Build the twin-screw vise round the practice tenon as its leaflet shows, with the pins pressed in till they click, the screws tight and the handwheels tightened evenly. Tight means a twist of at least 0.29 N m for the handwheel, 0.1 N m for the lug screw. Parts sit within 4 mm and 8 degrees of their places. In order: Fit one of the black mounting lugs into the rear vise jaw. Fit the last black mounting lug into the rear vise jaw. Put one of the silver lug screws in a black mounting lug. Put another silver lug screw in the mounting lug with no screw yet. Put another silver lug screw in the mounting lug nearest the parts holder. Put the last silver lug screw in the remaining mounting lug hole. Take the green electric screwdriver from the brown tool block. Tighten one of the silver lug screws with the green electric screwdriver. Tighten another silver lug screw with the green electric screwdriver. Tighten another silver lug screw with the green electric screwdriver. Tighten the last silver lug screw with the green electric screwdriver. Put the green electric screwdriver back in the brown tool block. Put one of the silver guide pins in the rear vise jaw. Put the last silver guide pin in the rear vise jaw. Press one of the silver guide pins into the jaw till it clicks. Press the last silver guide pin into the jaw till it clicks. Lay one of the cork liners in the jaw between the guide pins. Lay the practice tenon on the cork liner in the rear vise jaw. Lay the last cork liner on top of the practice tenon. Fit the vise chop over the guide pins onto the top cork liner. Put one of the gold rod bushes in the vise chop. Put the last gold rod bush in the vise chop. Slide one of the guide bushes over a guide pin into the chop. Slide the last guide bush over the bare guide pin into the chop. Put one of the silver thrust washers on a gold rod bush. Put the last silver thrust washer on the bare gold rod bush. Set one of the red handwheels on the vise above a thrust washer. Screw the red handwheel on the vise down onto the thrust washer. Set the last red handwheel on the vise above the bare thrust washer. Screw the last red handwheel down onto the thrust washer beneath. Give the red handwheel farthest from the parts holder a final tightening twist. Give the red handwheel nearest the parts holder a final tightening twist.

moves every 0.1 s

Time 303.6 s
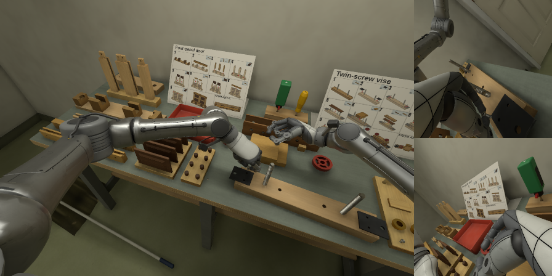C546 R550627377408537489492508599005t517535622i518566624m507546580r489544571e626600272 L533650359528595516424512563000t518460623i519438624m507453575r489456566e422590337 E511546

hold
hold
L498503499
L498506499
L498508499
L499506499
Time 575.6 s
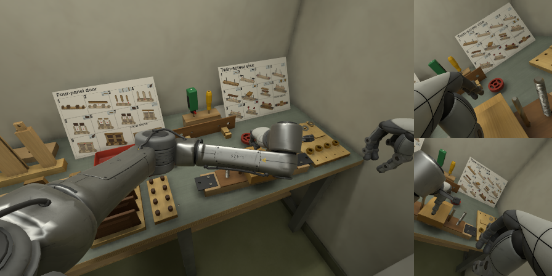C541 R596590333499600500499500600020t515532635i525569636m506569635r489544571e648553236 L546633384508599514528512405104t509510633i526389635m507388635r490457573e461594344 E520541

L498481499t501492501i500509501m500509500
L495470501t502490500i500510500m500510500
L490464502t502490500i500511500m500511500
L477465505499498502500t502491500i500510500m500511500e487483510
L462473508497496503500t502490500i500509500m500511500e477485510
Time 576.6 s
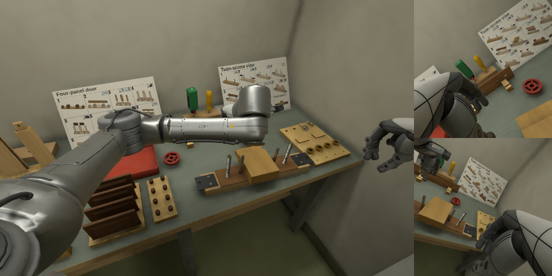C542 R596590333499600500499500600020t515532635i525569636m506569635r489544571e649553236 L517615391500600508536507407043t514480634i526421636m507421635r490457572e438581351 E520541

L446497513496495505500t501491500i500506500m500505500e458455507
L446497513496495504500t500499500i500502500m500501500e458453503
L445497513496495504500t500495499i500506499m500503499r500500498e462460499
L445497513496495504500t500501500i500502500m500502500r500500499e465474495
L446498513496495504500t500497500e467486492
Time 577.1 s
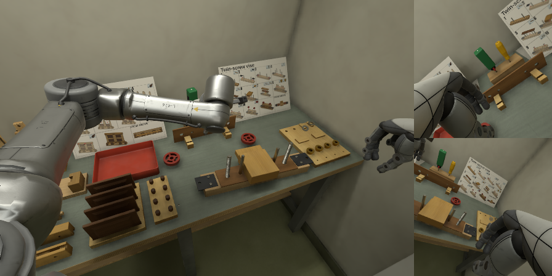C541 R596590333499600500499500600020t515532635i525569636m506569635r489544571e649553236 L489614398492600501543505410028t515472634i526429635m507428635r490457571e417561351 E520541

L446498513496495504500t500495500i500502500m500502500
L446497513497495504500t501483496i499508498m500508497r500499497
L446498513497496504500t500500501i500499500m500499500r500500501
L446498512497496504500t499503501i500497501m500498501
L447498512496495504500e478490490
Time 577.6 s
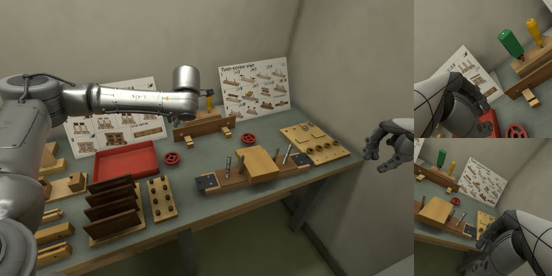C541 R596590333499600500499500600020t515532635i525569636m506569635r489544571e649553236 L462614405486599494550502413022t516468634i525430635m507430635r490457571e401557345 E520541

L447498512496495504500i500499500e480490490
L447498513497495504500t500501500e482491491
L447498513497495504500
L447498513497496505500
L447497512497496505500
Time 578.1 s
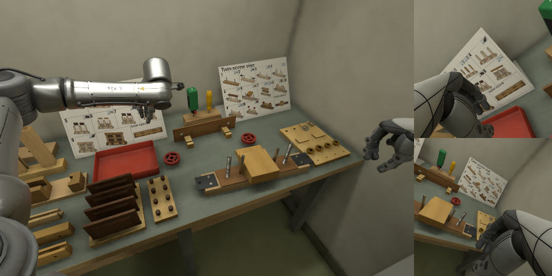C541 R596590333499600500499500600020t515532635i525569636m506569635r489544571e649553236 L437613411481597487557500418025t515470634i525429635m507429635r490457572e390552339 E520541

L448498512497495504500
L450498511498495504500
L455498510498496503500e494497495
L460498509498497503500e496496497
L467497507498497503500e499496499
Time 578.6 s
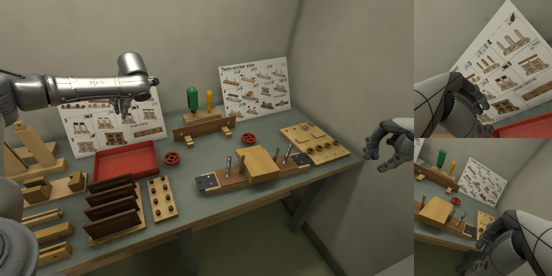C542 R596590333499600500499500600020t515532635i525569636m506569635r489544571e649553236 L410612417475595479563499422026t515470634i525429635m507429635r490457572e385550335 E520541

L474498505499498503500
L484499503
hold
hold
L501498498
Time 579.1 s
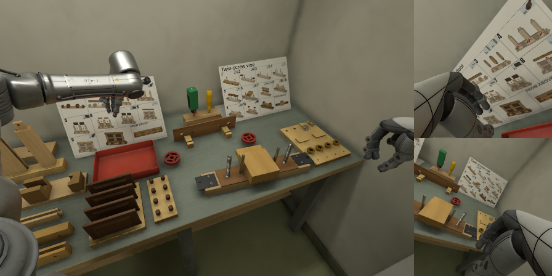C542 R596589333499600500499500600020t515532635i525569636m506569635r489544571e649553236 L403612419474594477564500424026t515470634i525429635m507429635r490457572e384549335 E520541

hold
hold
L501499499
L502499499
hold
hold
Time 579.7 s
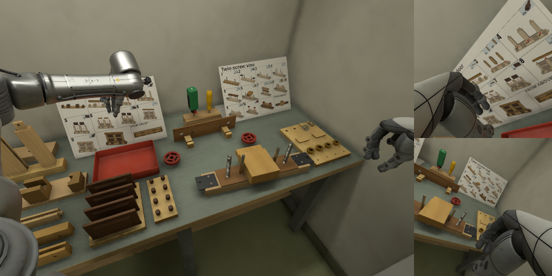C542 R596589333499600500499500600020t515532635i525569636m506569635r489544571e649553236 L403612419473594478564500424026t515470634i525429635m507429635r490457572e385549335 E520541

hold
B500498496
B500493483
B501485466
B501477450
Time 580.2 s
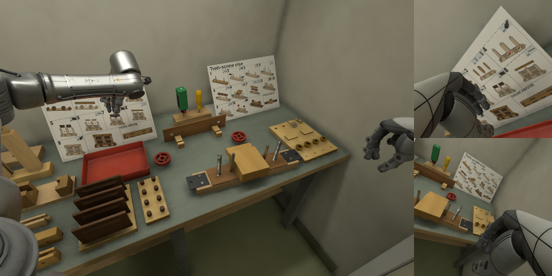C542 R597589333500600499499501600020t515532635i525569636m506569635r489544571e651553235 L404613419474594477564499424026t515470634i525429635m507429635r490457572e387549334 E520541

B500472438
B500469431
B500469430
B500471436
B500476447
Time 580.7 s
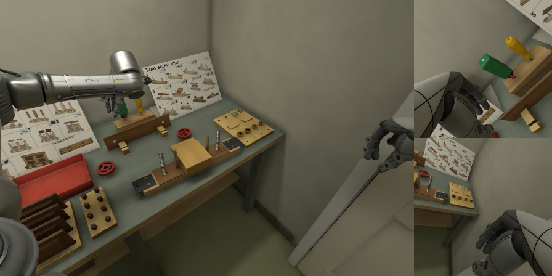C541 R596589333499600500499500600020t515532635i525569636m506569635r489544571e647552239 L403611419473594477564500424026t515470634i525429635m507429635r490457572e380549333 E520541

B501484463
B501492480
hold
hold
hold
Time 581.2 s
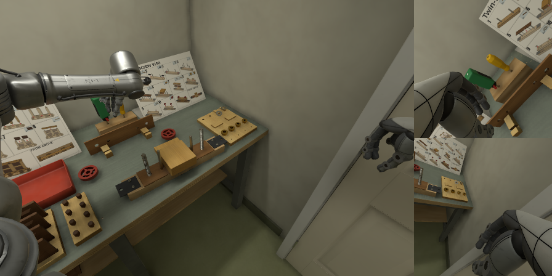C542 R596589333499600500499500600020t515532635i525569636m506569635r489544571e649553236 L403612419473594477564500424026t515470634i525429635m507429635r490457572e384549335 E520541

L501498498
hold
hold
hold
hold
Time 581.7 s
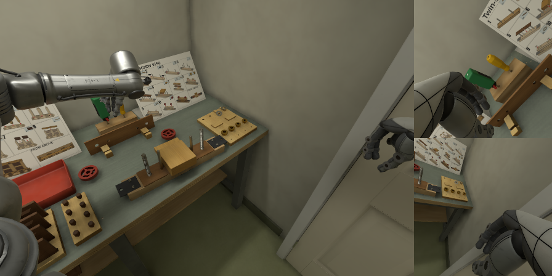C541 R596589333499600500499500600020t515532635i525569636m506569635r489544571e649553236 L403612419473594478564500424026t515470634i525429635m507429635r490457572e384549335 E520541

L496494505
L493487511
L490479519
L487475525
L483473532
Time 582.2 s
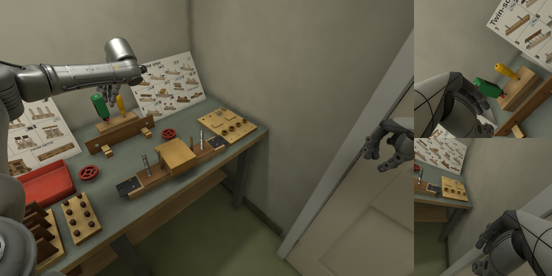C541 R596589333499600500499500600020t515532635i525569636m506569635r489544571e649553236 L399605426474594477564499424026t515470634i525429635m507429635r490457572e388548338 E520541

L480477535501500500500
L484501528
L490528516
L496544506
L498546501e509522505
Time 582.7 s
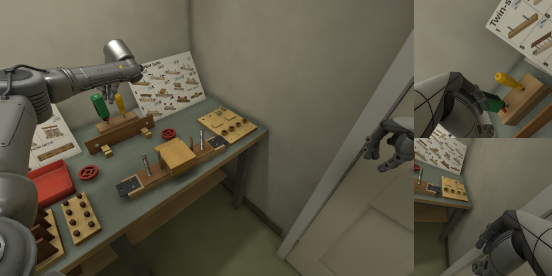C542 R596589333499600500499500600020t515532635i525569636m506569635r489544571e649553235 L392610438474594477565499424026t515470634i525429635m507429635r490457572e397553343 E520541

L499544498
L501541498
L501537498
L501532498
L500524498
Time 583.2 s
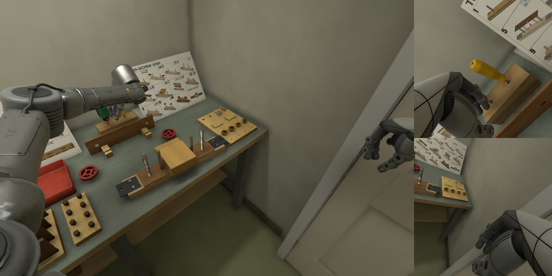C542 R596589333499600500499500600020t515532635i525569636m506569635r489544571e649553235 L392632438474594477565500424026t515470634i525429635m507429635r490457572e400564344 E520541

L500517498
L500508498
hold
hold
hold
L502506499
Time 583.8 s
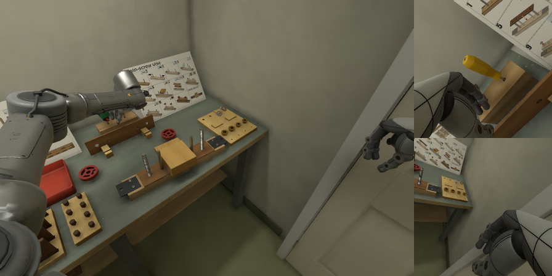C542 R596589333499600500499500600020t515532635i525569636m506569635r489544571e649553236 L392635438474594478564500424026t515470634i525429635m507429635r490457572e401566344 E520541

L503514500
L504519500500499500500
L503519500
L503519499
L501518498e512511502
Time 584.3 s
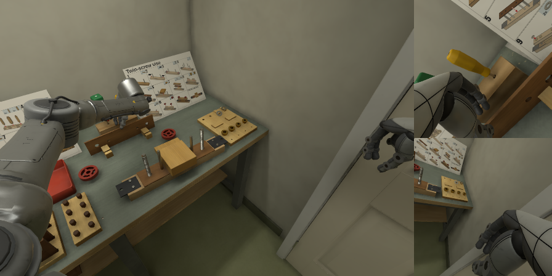C542 R596589333499600500499500600020t515532635i525569636m506569635r489544571e649553235 L394643439474594477565500424026t515470634i525429635m507429635r490457572e405572345 E520541

L501516498
L500512498
L500507498
hold
hold
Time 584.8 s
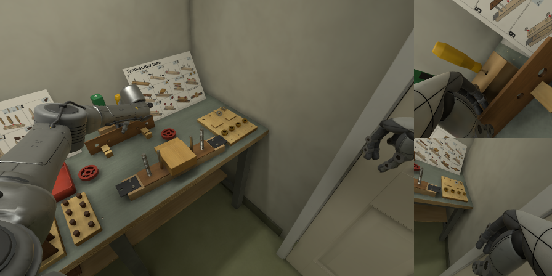C542 R596589333499600500499500600020t515532635i525569636m506569635r489544571e649552235 L394650439474594477565500424026t515470634i525429635m507429635r490457572e408575345 E520541

hold
Lt501497500i500503500m500504500
Lt501495500i500504500m500505500
Li500504500m500505500
Lt501496500i500504500m500505500
Lt501496500i500504500m500505500
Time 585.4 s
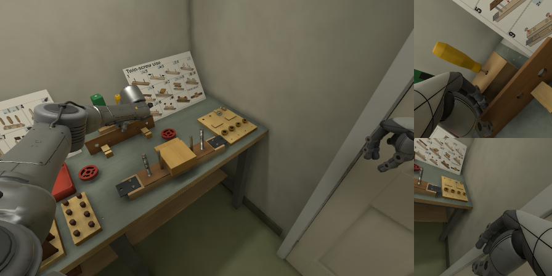C542 R596589333499600500499500600020t515532635i525569636m506569635r489544571e649553235 L394650439474594478565500424014t516465634i525434635m507435636r490457572e408575345 E520541

Li500505500m500505500
Lt501496500i500505500m500506500
Lt501496500i500505500m500506500
Li500505500m500506500
Lt500501500i500505500m500501499
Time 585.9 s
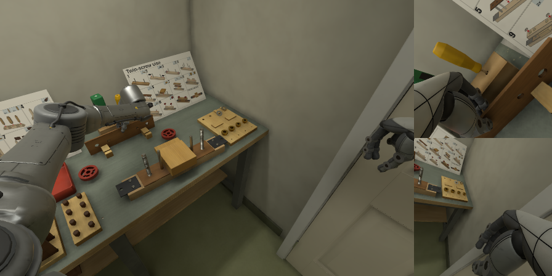C542 R596589333499600500499500600020t515532635i525569636m506569635r489544571e649553236 L394650439474594478565500424004t517461635i526441636m507442636r490457572e408575345 E520541

Lt500499500m500502499
Lt501493498i499501499m500504498r500500499
Lt502486496i499503498m499506497r500500497
Lt502483494i499505497m499508496
Lt501485495r500500497
Lt501486495r500500497
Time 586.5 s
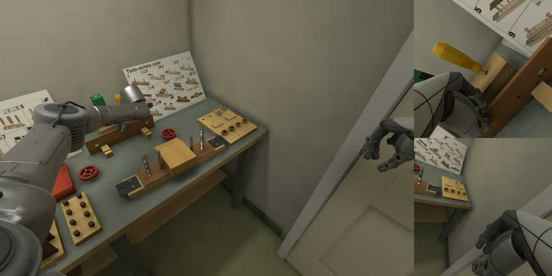C542 R596589333499600500499500600020t515532635i525569636m506569635r489544571e649553236 L394650439474594478565500424002t517460634i526442635m507443636r490457569e408575345 E520541

Lt501486495r500500497
Lt501486495r500500497
Lt501486495r500500497
L500495498t501486495r500499497
L500487498t501486495r500499497
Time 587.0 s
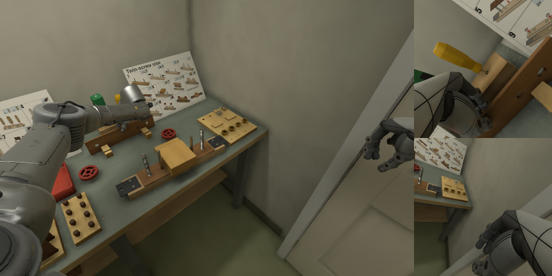C542 R596589333499600500499500600020t515532635i525569636m506569635r489544571e649552235 L394649439474594478565500424001t517460634i526442635m507443636r490456563e407575345 E520541

L500480498t501486495
L500477498t501486495r499499498
L499476498t501486495
L500475499t501486495i498506498r499499499
L500469499t501486496r500498499
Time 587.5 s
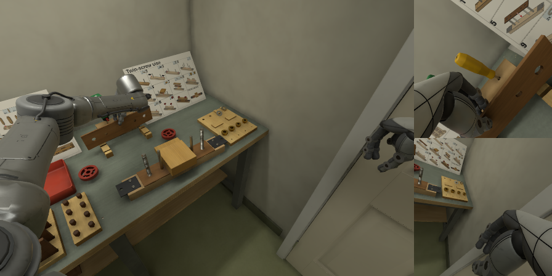C542 R596589333499600500499500600020t515532635i525569636m506569635r489544571e649553235 L394638439474594478565500424001t517459634i526441635m507443636r489455561e403569345 E520541

L501461499t501486496e496479501
L500453498t501486496e495473501
L500446498t501486495
L500442498t501486495
L500440498t501486495
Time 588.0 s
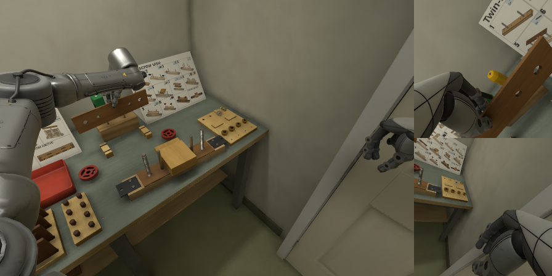C542 R596589333499600500499500600020t515532635i525569636m506569635r489544571e649553236 L394613439474594478565500424001t517459634i525441635m507443636r489453560e398556344 E520541

L498440497t501486495
L494442495t501486495
L484446491500501501500t501486495
L473454486499504503500t500487495m499508497e482477486
L462462481498507505500t500487495e475478481
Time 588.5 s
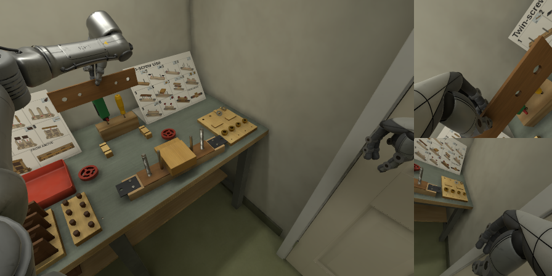C542 R596589333499600500499500600020t515532635i525569636m506569635r489544571e649553235 L385586435470593479562502422001t517459634i525441635m507443636r489453560e392543340 E520541

L456468478498508505500t500486495
L454472477499507505500t500486495
L454473477499507505500t500486495m500507496
L455473477499507505500t500486495
L454473476499507505500t500486495
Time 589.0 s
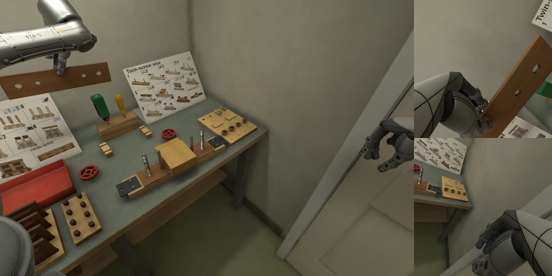C542 R597589333499600500499500600020t515532635i525569636m506569635r489544571e649553236 L362573424459589481551505414001t517460634i525441635m507443636r489453560e376535325 E520541

L455472475499507505500t500486495
L457471474498507505500t500486495
L460469472498507506500t500486495
L462468470498508508500t500486495
L465467468497508510500t500486495
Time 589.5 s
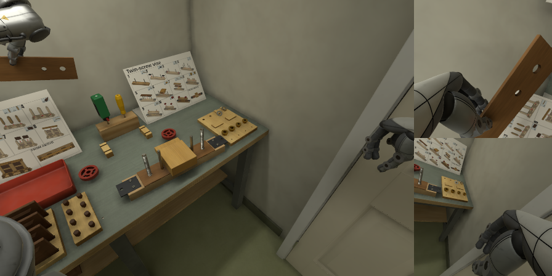C541 R597589333499600500499500600020t515532635i525569636m506569635r489544571e649553236 L340558411447583485538507408001t517460634i525441635m507443636r489453560e365528309 E520541

L467466466496508511500t500486495
L470465465496508511500t500486495
L472464463496508512500t500486495
L474464462495509512500t500486495
L476463462495509512500t500486495
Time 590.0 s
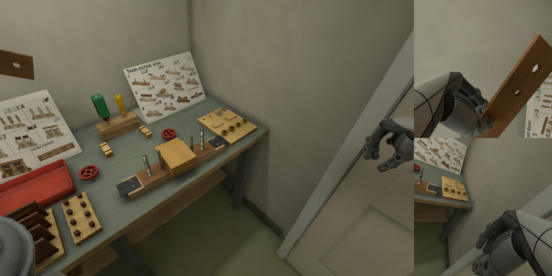C541 R597589333499600500499500600020t515532635i525569636m506569635r489544571e649553236 L324540394429569489522506403001t517460634i525441635m507443636r489453560e358521289 E520541

L479464463495508512500t500486495e493491465
L483465463494508513500t500486495e494495467
L488466465493508514500t500486495
L493468467491508515500t500486495
L496469468491507516500t499486495
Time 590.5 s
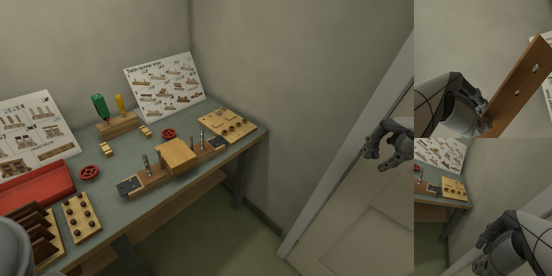C541 R597589333499600500499500600020t515532635i525569636m506569635r489544571e649553236 L317522377413548493506497400001t517460634i525441635m507443636r489453560e356517272 E520541

L497469468491507516500t499486495
L499469468491507516500t499486495
L503469469490507516500t499486495
L506473473490507516500t499486495
L508478479489507515500t499486495
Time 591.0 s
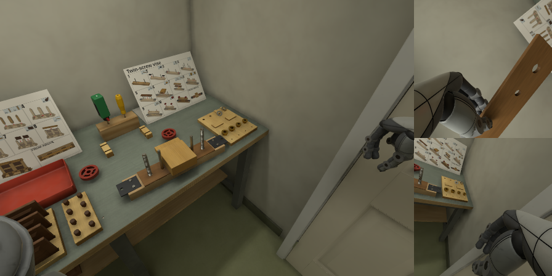C541 R597589334499600500499500600020t515532635i525569636m506569635r489544571e649553237 L317506363402521500496481402001t517460634i525441635m507443636r489453560e357513257 E520541

L510482483489506515500t499486495e502496485
L512484484488506515500t499486495e502497487
L514485486488506515500t499486495e504494486
L515486486488506515500t499486496e505493487
L516488489489505515500t499486496
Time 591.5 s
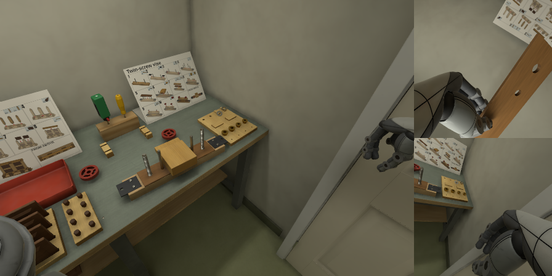C541 R597589334499600500499500600020t515532635i525569636m506569635r489544571e649553237 L324498357401495509494459409001t517460634i525441635m507443636r489453560e358510248 E520541

L517491492488505514500t499486495
L517495496487506514500t499486495e502498496
L518497499487506514500t499486495e498504500
L519500501487506513500t499486495e498503501
L519501502487506513500t499486495
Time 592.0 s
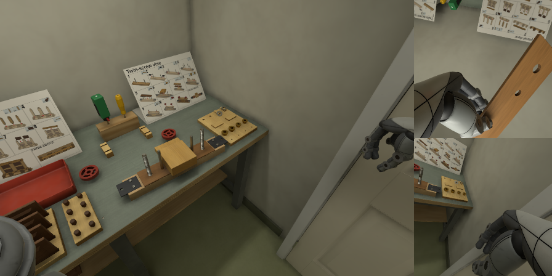C541 R597589334499600500499500600020t515532635i525569636m506569635r489544571e649553237 L333496357406475523497438421001t517459634i525441635m507443636r489453560e359510245 E520541

L520504504487506513500t499486495
L523509508487506513500t499487495
L525514512486507513500t499487495
L525517515486507513500t499486495
L525521517486507512500t499486496
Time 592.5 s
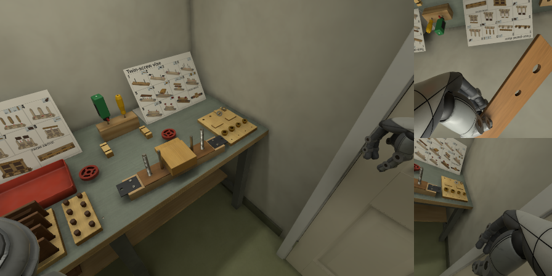C541 R597589334499600500499500600020t515532635i525569636m506569635r489544571e649553237 L345502364417462542506421439001t517460634i525441635m507443636r489453560e361506248 E520541

L526524519486508511500t499486496
L527528521487508510500t499486495e497501524
L529533523487508509500t499486495e495505529
L531537524488508508500t499486495
L531538524488509507500t499486495
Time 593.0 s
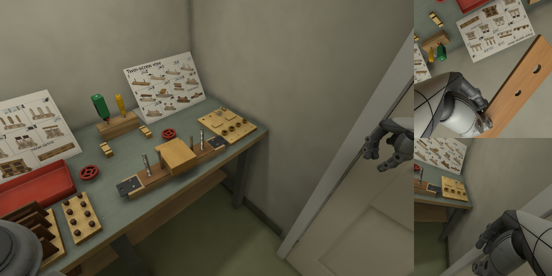C541 R597589334499600500499500600020t515532635i525569636m506569635r489544571e649553237 L361519377431461561512411457001t517459634i525441635m507443636r489453560e360506260 E520541

L531538523489508506500t499486495
L532539522491507504500t499486495i499506498
L533540520492507503500t499486495
L533540519492507503500t498486495
L534540518492507502500t498487495
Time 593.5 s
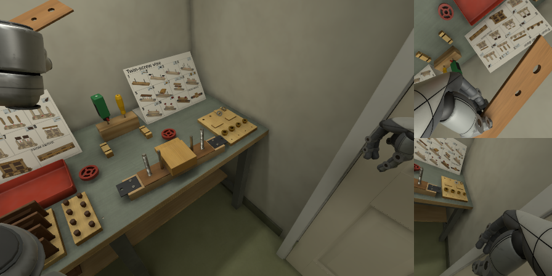C541 R597589333499600500499500600020t515532635i525569636m506569635r489544571e649553236 L377540389443467575514406470001t517459634i525441635m507443636r489453560e358513279 E520541

L535539516493507502500t498487495
L536539514493507501500t498486495
L538539512494506500500t498486495m499507497
L539539510495505500500t498486495
L540538509495505500500t498486495
